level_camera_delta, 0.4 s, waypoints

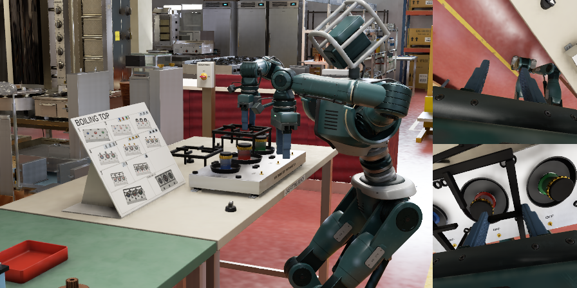R 122 362 2319, -1 100 2, 44 -2 90, 56. L 192 350 1745, 1 100 0, -18 0 98, 53. Base. Camera 1362, 0 18 98, 100 0 0

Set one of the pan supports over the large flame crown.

R503523493498495499490 L500500500 B500500500
